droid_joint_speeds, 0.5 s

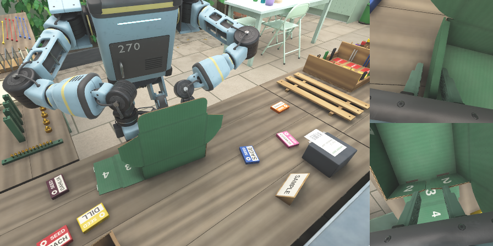R joints 92 32 -76 96 70 -93 -33, 521 -154 89, 6 0 -100, 100 6 6, 40. L joints 102 24 -111 107 39 -73 102, 516 84 24, 55 3 -84, 5 -100 -1, 30. Torso joints 444. Base. Camera 1037 -187 634, -69 29 -66, 39 92 0

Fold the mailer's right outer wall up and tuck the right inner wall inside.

[-0.04, 0.28, 0.11, 0.15, 0.06, -0.05, 0.22, 0.84, -0.01, 0.02, 0.00, 0.00, -0.02, 0.03, 0.00, 0.92, 0.001, 0.000, 0.000, 0.000]
